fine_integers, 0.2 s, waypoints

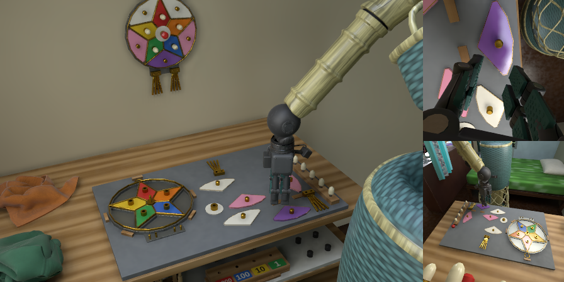R 521 -71 870, 0 1 -100, -78 63 1, 40. Camera -221 667 1626, 72 -49 -49, -58 -81 -3
52058,-7145,86984,-13547,28327,202,3984

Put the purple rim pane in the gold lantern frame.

50155,-9388,86165,-13740,28324,123,3926
